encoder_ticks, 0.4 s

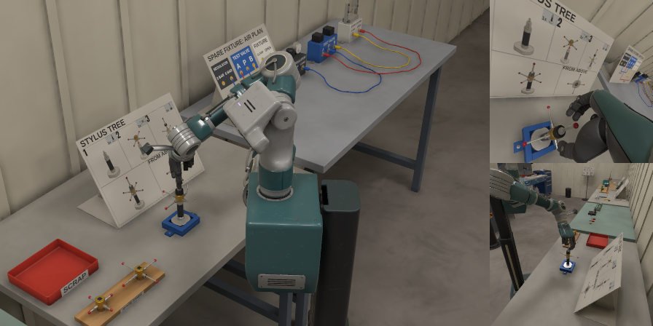R joints 17 114 -35 133 61 -77 118, 335 -457 177, -1 0 -100, 25 -97 0, 43, tips 15 17 125, 24 76 125, 6 75 125, -10 40 66, -22 39 59. Torso joints 770. Base. Camera 73 1217 1314, 3 -84 -54, -100 -4 1
2241,3350,1646,3557,2738,1173,3392,43,15,17,125,24,76,125,6,75,125,-10,40,66,-22,39,59,770,0,0,2048

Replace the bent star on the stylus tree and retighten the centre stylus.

2206,3297,1617,3551,2660,1171,3436,43,15,17,125,24,75,126,6,75,125,-10,40,66,-21,39,59,770,0,0,2048
